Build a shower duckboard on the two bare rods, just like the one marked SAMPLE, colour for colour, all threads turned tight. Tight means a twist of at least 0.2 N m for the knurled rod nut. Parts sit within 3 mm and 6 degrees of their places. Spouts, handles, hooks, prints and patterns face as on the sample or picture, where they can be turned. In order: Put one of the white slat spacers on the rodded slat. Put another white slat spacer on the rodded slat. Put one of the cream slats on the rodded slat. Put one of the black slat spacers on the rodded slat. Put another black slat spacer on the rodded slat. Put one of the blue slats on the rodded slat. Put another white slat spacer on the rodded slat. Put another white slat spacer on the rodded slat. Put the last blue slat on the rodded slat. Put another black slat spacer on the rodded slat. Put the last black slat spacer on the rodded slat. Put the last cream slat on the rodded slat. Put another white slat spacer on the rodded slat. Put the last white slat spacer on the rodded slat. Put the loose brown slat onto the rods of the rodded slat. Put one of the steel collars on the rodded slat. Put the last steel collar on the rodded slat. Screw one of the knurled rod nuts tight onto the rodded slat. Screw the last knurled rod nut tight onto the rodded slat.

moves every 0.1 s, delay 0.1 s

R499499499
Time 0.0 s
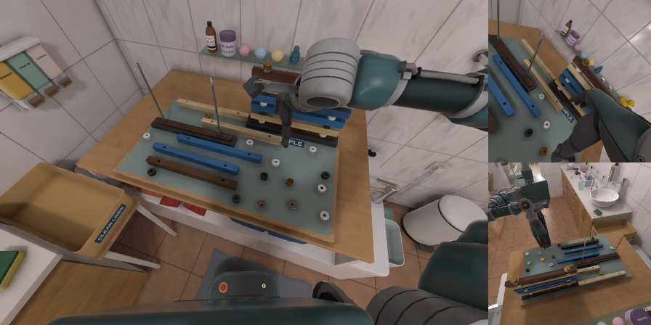C556 R526585336500600499497501600096t515488623i521606624m504606625r487607622l472604602e606539289 E498556

R497498497500501500500
R491495490500503500500
R482489480499507500500
R476485472499510500500e480489520
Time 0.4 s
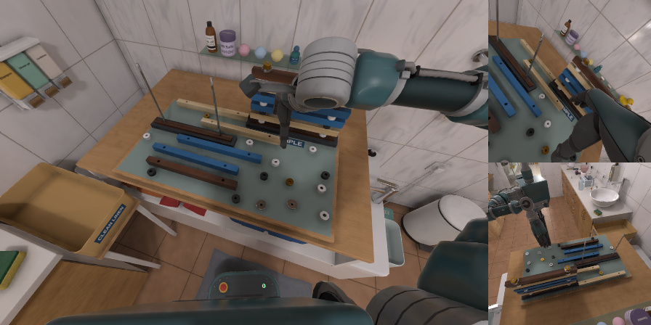C556 R523583332500600499502501600096t515488623i521606624m504606625r487607622l472604602e603537292 E498556

R478484471501511500500e477490520
R485489477501509500500e484493514
R493494487e492496506
Re498499501
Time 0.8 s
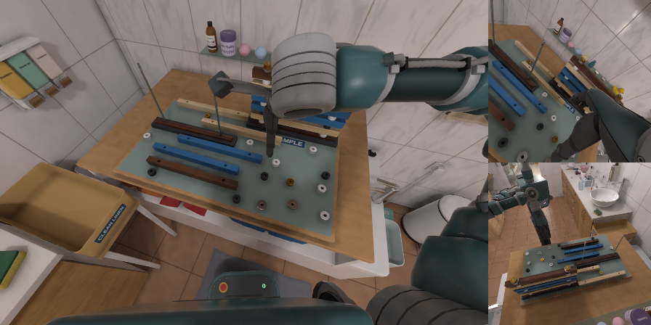C556 R517578324500600500514500599096t515488623i521606624m504606625r487607622l472604602e596534298 E498556

hold
hold
hold
hold
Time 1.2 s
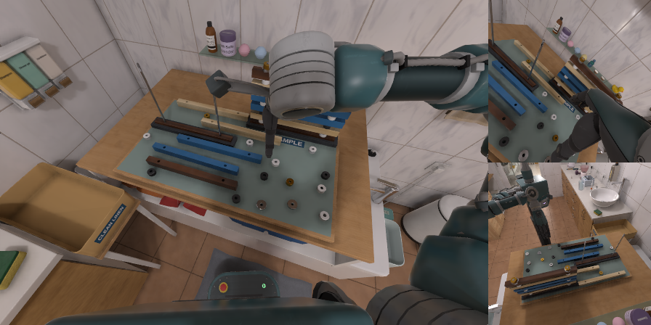C556 R517578324500600500514500599096t515488623i521606624m504606625r487607622l472604602e596534298 E498556

hold
R498499498
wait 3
R499499498
R499493498e501496500
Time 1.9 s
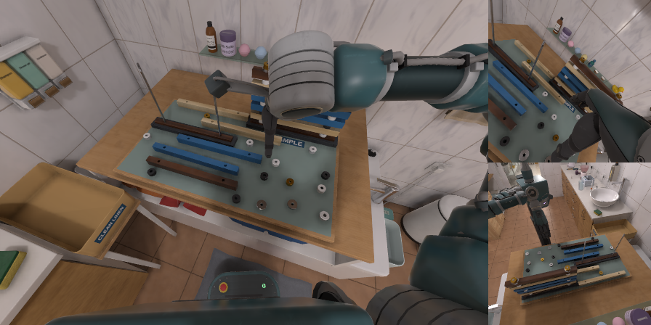C556 R517578323500600500514501599096t515488623i521606624m504606625r487607622l472604602e596533298 E498556

R499485499e501487500
R498477499501500500500e501478500
R498475499e501476499
R499476498e501478498
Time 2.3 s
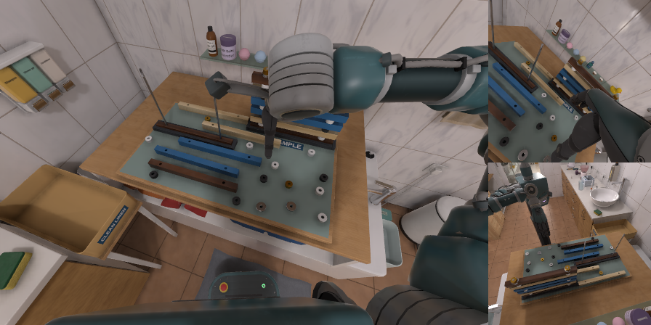C556 R517578323500600500514500599096t515488623i521606624m504606625r487607622l472604602e596533299 E498556

R499483499e502484499
R499492499e501491498
Re501500499
hold
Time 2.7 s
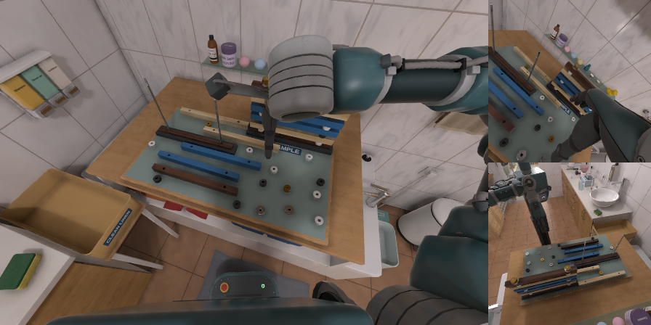C556 R517579324500600500514500599096t515488623i521606624m504606625r487607622l472604602e596534299 E498556

hold
hold
hold
B503506503
B508516507
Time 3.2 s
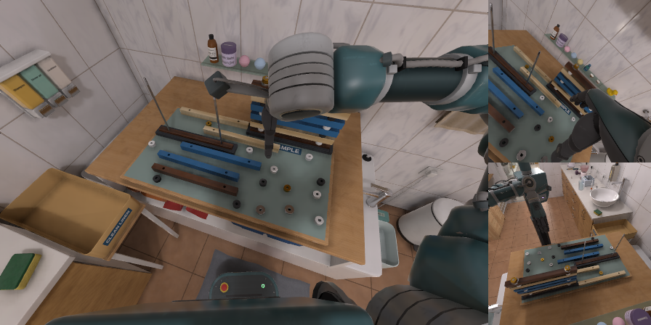C556 R517578323500600500514500599096t515488623i521606624m504606625r487607622l472604602e595534299 E498556

B515529512
B521540517
B526549521
B528555524
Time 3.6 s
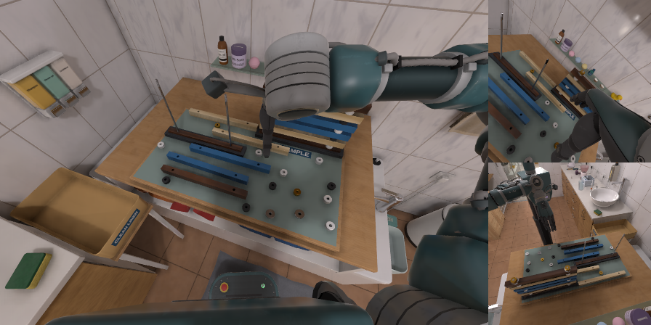C556 R515578324500600500514500599096t515488623i521606624m504606625r487607622l472604602e590534302 E498556

B530559525
B530560526
B530559525
B527554524
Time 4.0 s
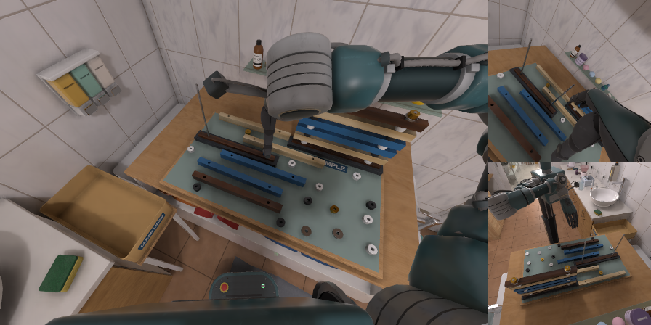C556 R516578323500600500514500599096t515488623i521606624m504606625r487607622l472604602e592534301 E498556

B525548521
B520539517
B515529512
B509518508
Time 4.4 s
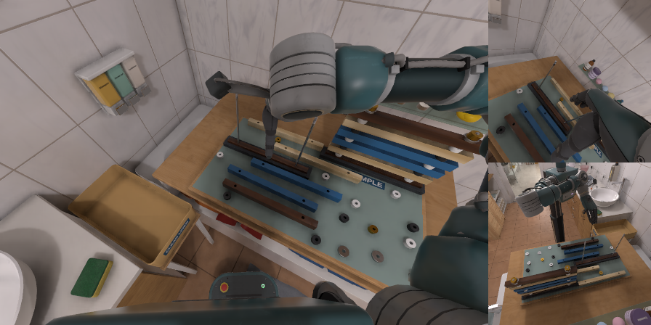C556 R517578323500600500514500599096t515488623i521606624m504606625r487607622l472604602e596534298 E498556

hold
hold
hold
hold
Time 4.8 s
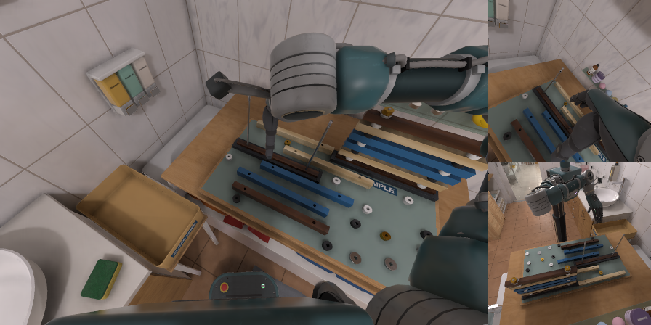C556 R517578323500600500514500599096t515488623i521606624m504606625r487607622l472604602e597534298 E498556

hold
hold
hold
hold
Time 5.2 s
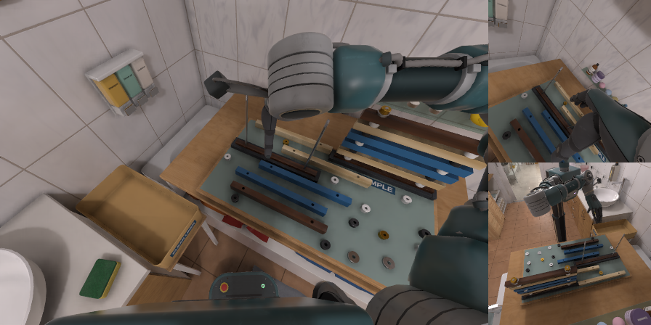C556 R516578324500600500514500599096t515488623i521606624m504606625r487607622l472604602e596534299 E498556

hold
hold
hold
E488497
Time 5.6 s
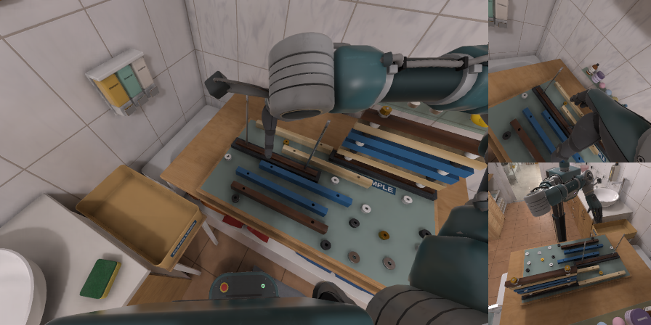C556 R517578323500600500514500599096t515488623i521606624m504606625r487607622l472604602e596534299 E498556

E461492
E428485
E403480
E397479
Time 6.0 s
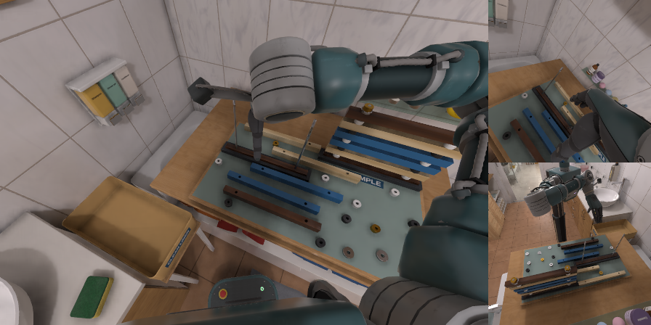C554 R501579324500600500497500600096t515488623i521606624m504606625r487607622l472604602e583535313 E489554

E413482
hold
hold
hold
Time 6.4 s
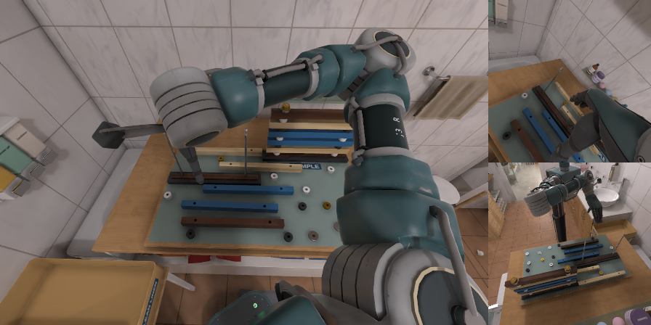C550 R470580318500600500464500593096t515488623i521606624m504606625r487607622l472604602e551536335 E469550

hold
hold
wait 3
Rr500497501
Ri501500500m501500500r500476499l501488505
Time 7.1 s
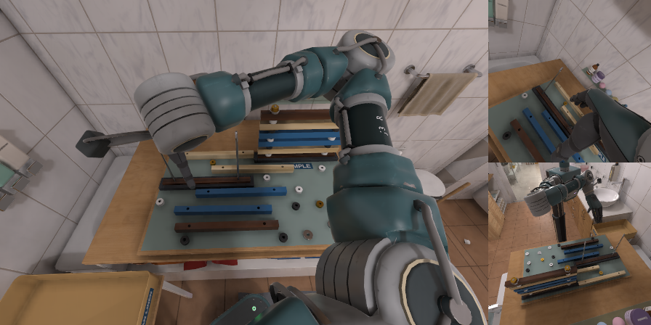C550 R469580317500600500462500592096t515488623i521606624m504606625r487606622l472604602e549536336 E468550

Ri502500500m502500500r501442481l505457504
Ri502500500r502442455l507438480
Rr503465451l505452456
Rl502481459
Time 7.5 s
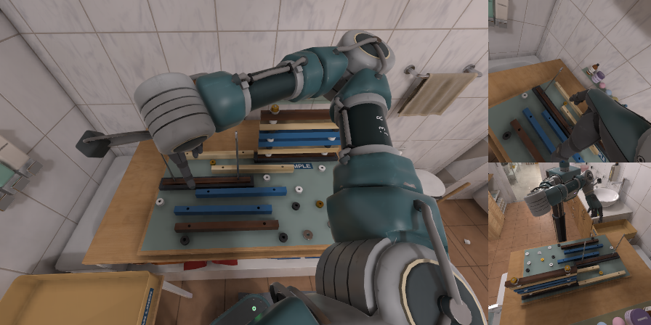C550 R469580317500600500462500592096t515488623i523605624m506606625r490541580l478540583e549536336 E468550

Rl500499478
Rr500500494l501501493
R503501502500499501500t500504501i500493501m500496500r500501496l501501496
R511505514498494502500t500509501i500488501m500491500
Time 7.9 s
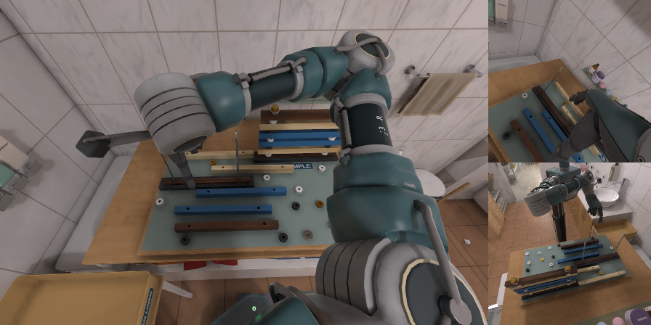C550 R469580318499600500461500592096t515489623i523603625m506605625r490540567l479539561e551536335 E468550

R522510526496490504500t500511501i500486500m500488500l500500499
R533516534495487506500t500513500i501488500m500488500
R540520532495486507500t500512500i501488500m500488500
R544524526496487506500t500512500i500487500m500488500
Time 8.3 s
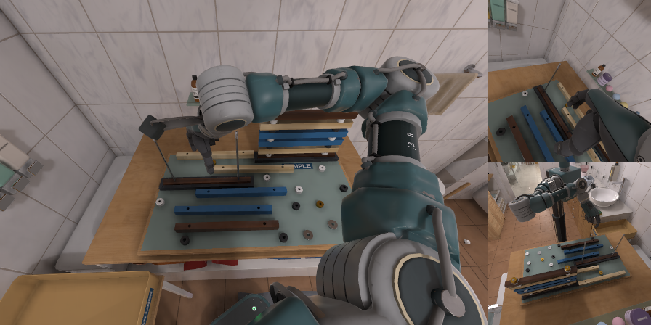C550 R480586329493599492446503584068t515505624i524585625m506590625r490540566l479539560e578548326 E468550

R546527518497488505500t500513500i500489500m500488500
R547529512497490504500t500511500i500495500m500489500
R548530509498491504500t500503500i500497500m500495500
R548530506498492504500t500502500m501496500
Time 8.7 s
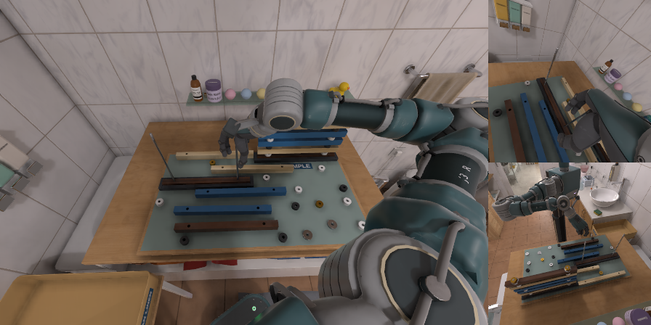C550 R499598336488598486434503575044t515517624i524575625m506576625r490540566l479539560e601554306 E468550

R549530503498493503500t500502500i500498500
R550529500498494502500t500499500i500499500m500499500e527500451
R550528497498494502500t500502500i500499500m500498500e523501453
R550526495498494502500i500501500m499500500e518500455
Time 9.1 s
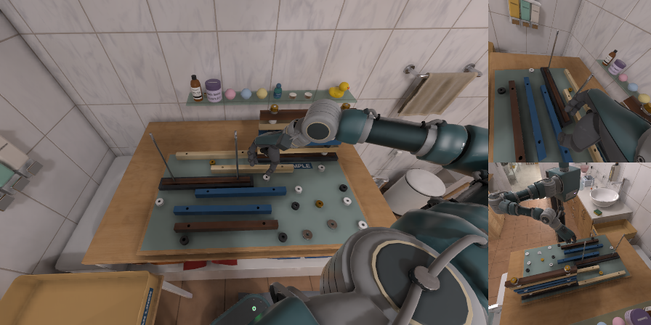C550 R519610336485597481427502569041t515517624i524574625m506574625r490540566l479539560e613553286 E468550

R551525493498495502500e514498458
R551525490499495501500m500501500e511500460
R551524489499495501500e509502463
R551523488499496501500e506504467
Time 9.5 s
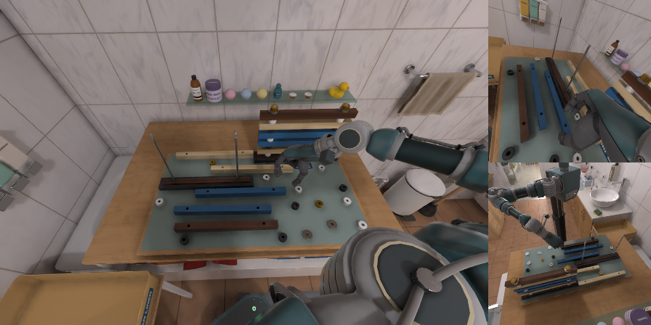C550 R539620333483596478423501564040t515519624i524575625m506575625r490540566l479539560e617553269 E468550

R551522487499496501500
R551522486499496500500
R551521485499497500500e501511473
R550520484499497500500e500514475
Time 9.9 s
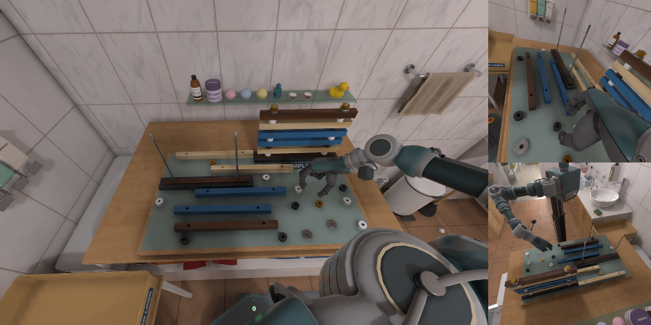C550 R560629328482595475420501560040t515519624i524575625m506575625r490540566l479539560e619556257 E468550

R550520483499497500500
R550520483499497500500
R550520483499498501500
R550520483499497501500
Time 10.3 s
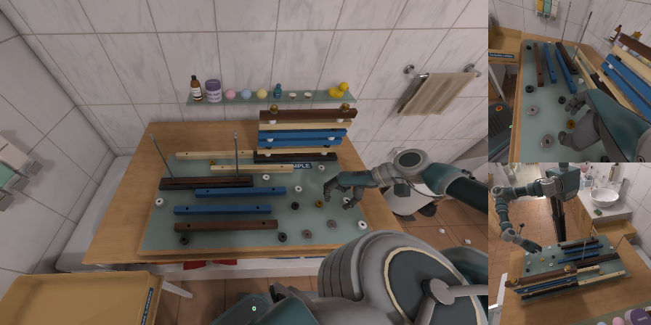C550 R581637321481595474418500557040t515519624i524575625m506575625r490540566l479539560e618561248 E468550

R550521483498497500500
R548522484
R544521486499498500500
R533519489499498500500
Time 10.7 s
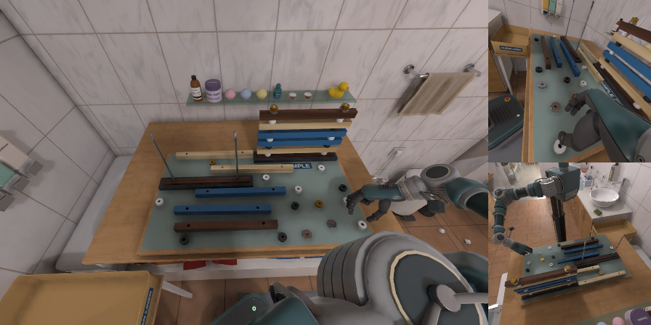C550 R601646315481594472416499555040t515519624i524575625m506575625r490540566l479539560e617565247 E468550

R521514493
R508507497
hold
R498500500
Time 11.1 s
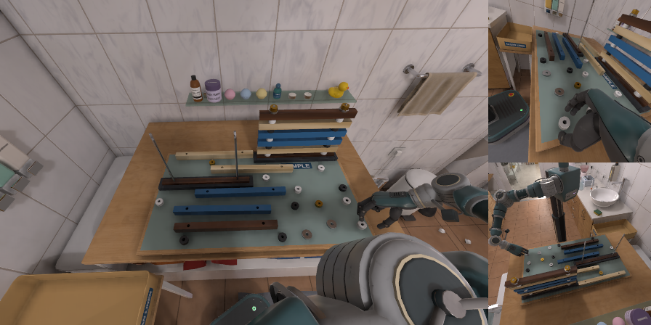C550 R607650313481594471416500554040t515519624i524575625m506575625r490540566l479539560e617567249 E468550

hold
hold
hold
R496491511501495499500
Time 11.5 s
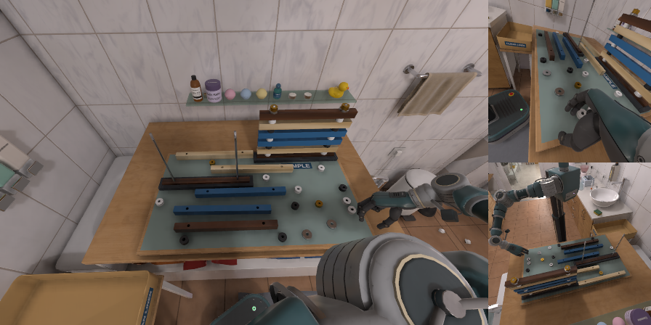C550 R607650313482594471416500554040t515519624i524575625m506575625r490540566l479539560e617567249 E468550

R493484522502489499500
R489488532503485499500
R488498534503485499500
R491507526502488499500
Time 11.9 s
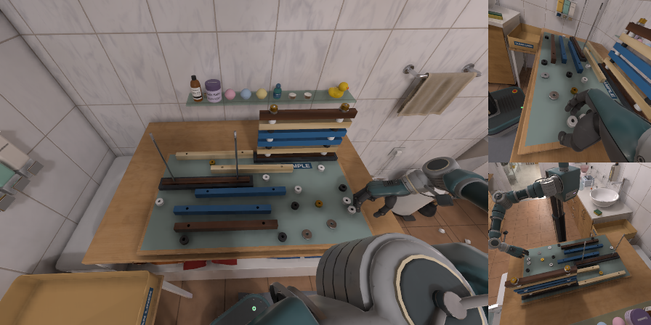C550 R604647324488595472408499538040t515519624i524575625m506575625r490540566l479539560e617567260 E468550

R495512514501493499500
R498509504501497499500
R499503500
hold
